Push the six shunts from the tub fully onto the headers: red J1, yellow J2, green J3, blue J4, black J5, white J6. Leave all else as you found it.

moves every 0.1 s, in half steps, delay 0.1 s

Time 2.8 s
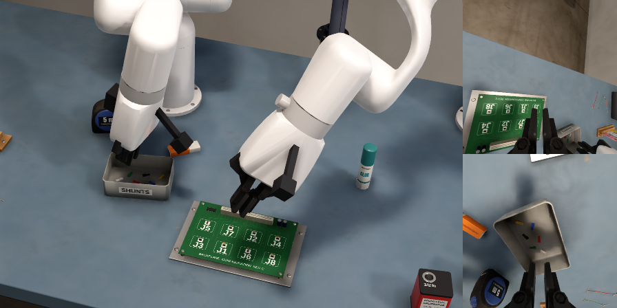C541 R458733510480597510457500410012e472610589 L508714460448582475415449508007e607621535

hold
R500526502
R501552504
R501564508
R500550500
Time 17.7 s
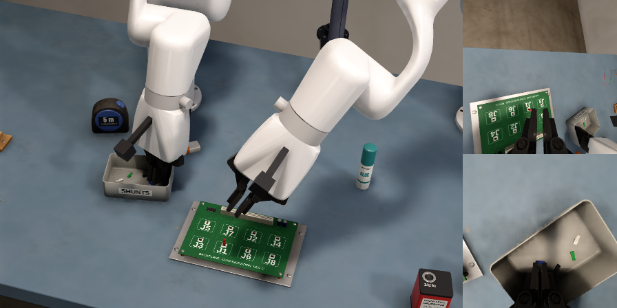C541 R471746510489599487423500564004e485610584 L508715461448582478415451519008e608622532

L506486487512464510500
L501494496505482507500
hold
hold
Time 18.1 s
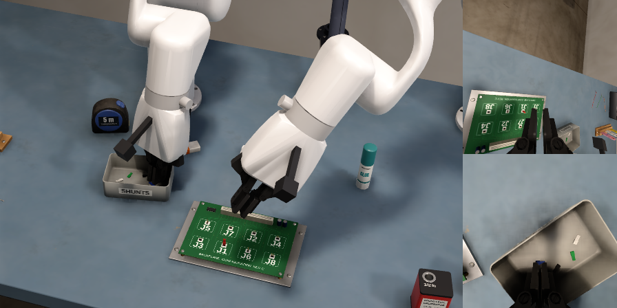C541 R471745510489599487423500564004e485610584 L508714460447581475416447507008e608621534

hold
L500500500
R498498500
R491492497
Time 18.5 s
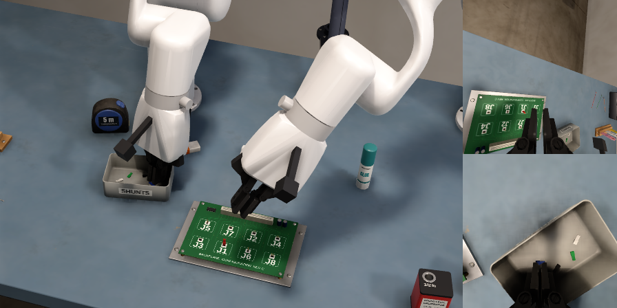C541 R471745510489599487423500564004e485610585 L508714460447581475415447508008e608621534

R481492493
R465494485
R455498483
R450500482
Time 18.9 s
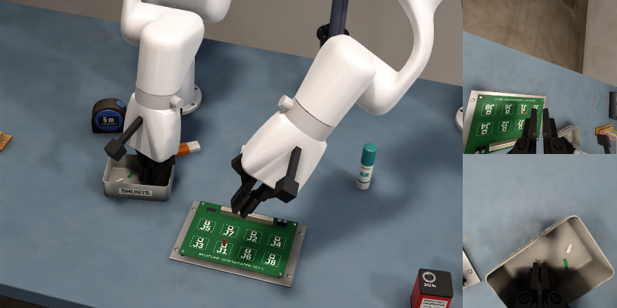C541 R465744508490599487423500564004e485610582 L508714460447581475416447508008e608621534

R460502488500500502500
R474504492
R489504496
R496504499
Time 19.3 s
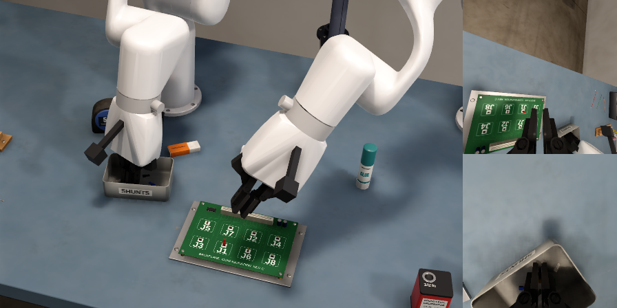C541 R459745506489599487423500564004e483609577 L508714460447581475415447508008e608621534

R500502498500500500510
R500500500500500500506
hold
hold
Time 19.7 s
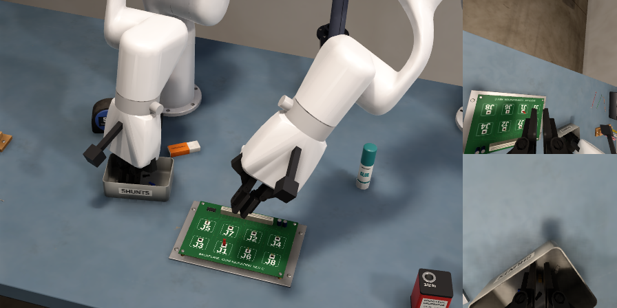C541 R459745506489599487423500564016e483609577 L508714460447581475416447508008e608621534

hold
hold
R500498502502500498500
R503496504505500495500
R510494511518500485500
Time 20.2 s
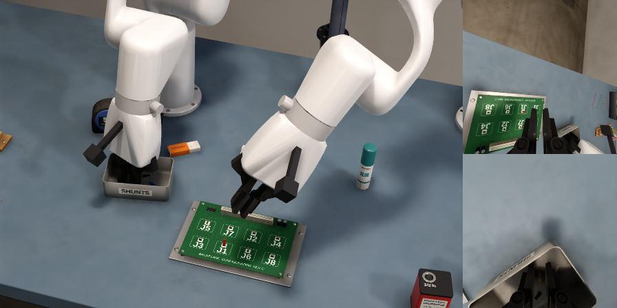C541 R459745506490599488423500564012e483609578 L508714460447581475416447508008e608621534

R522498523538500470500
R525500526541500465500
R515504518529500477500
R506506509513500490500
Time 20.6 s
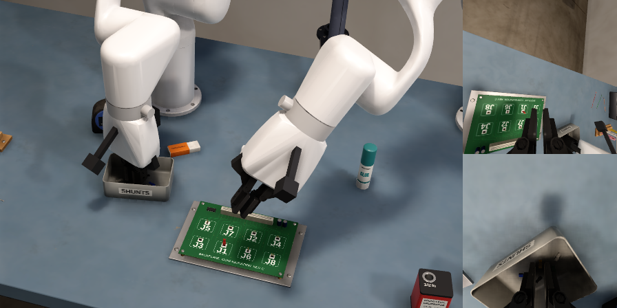C541 R463745510508599509423500564012e478609574 L508714460447581475416447508008e608621534

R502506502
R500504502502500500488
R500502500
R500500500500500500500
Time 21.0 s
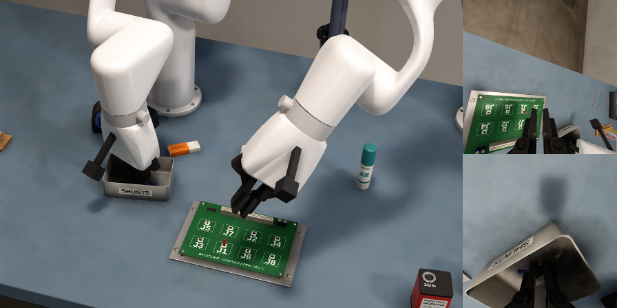C541 R463746511510599512423500564007e477609572 L508714460447581475415447508008e608621534

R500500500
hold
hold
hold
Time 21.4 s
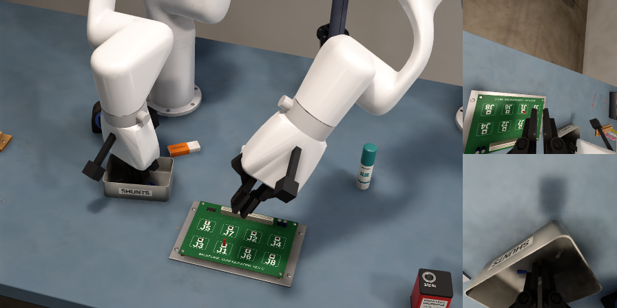C541 R463746511510599512423500563004e477609572 L508714460447581475416447508008e608621534

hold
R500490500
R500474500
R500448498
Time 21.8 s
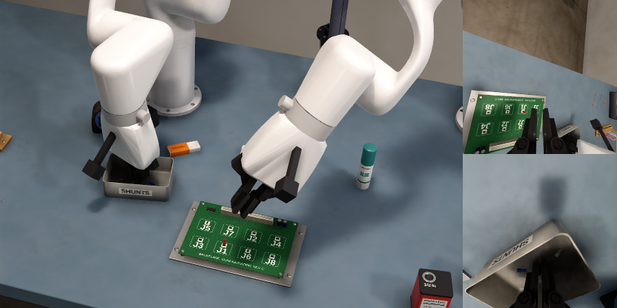C541 R463743511510599512423500564004e478609575 L508714460447581475416447508008e608621534

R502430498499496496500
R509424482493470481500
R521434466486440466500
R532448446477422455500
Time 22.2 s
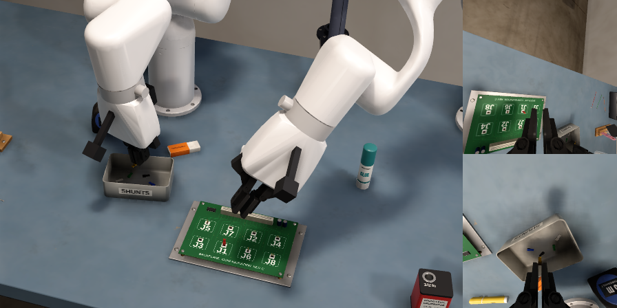C541 R465730507518598509412512547004e481610585 L508714460447581475416447508008e608621534

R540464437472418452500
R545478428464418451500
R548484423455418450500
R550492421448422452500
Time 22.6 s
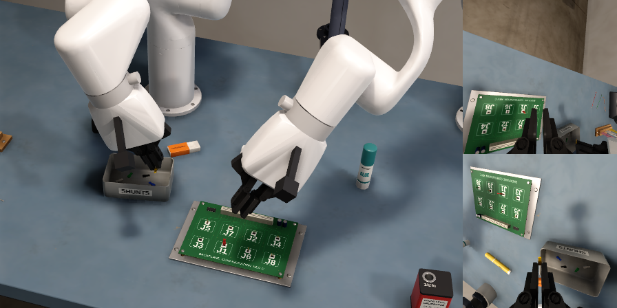C541 R474724494545589505412546487004e474609574 L508714460447581475415447508008e608621534

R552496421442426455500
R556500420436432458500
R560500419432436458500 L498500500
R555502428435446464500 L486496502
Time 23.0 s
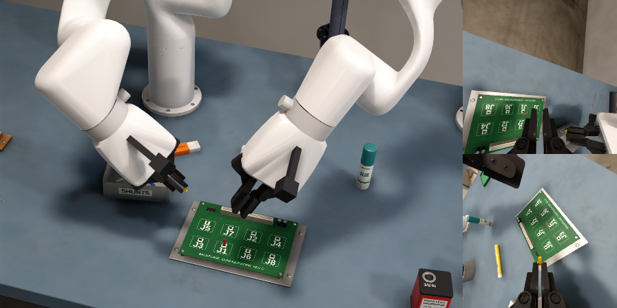C541 R485723478569573499448548430004e469611557 L508714460447581475415447508008e608621534

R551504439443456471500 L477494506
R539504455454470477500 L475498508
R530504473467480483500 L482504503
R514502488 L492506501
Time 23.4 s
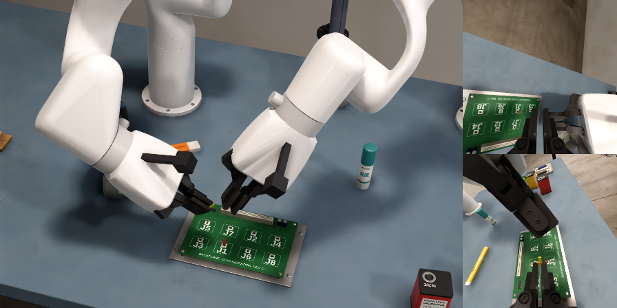C541 R493724469580559495474528408004e467615546 L504714461447581475415447508008e606622534

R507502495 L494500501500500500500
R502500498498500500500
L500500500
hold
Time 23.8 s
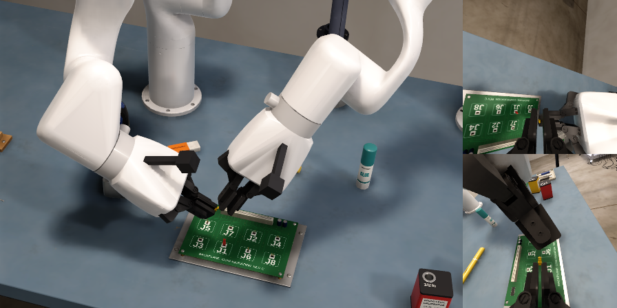C541 R494724468581558495476526406004e467615546 L503714461447581475415447508008e605623534

hold
L493510505
L487520508
L485526510
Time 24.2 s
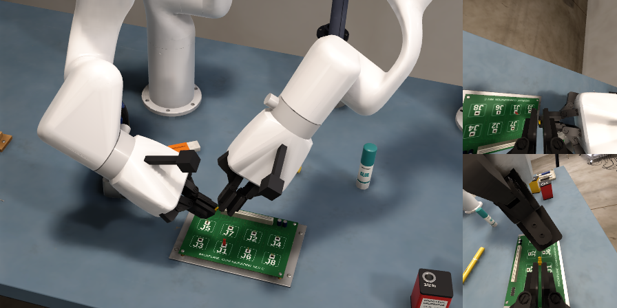C541 R494724468581558495476526407004e467615546 L502716462447581475415447508008e604623534

L489516506
L494508503
L496506503
hold
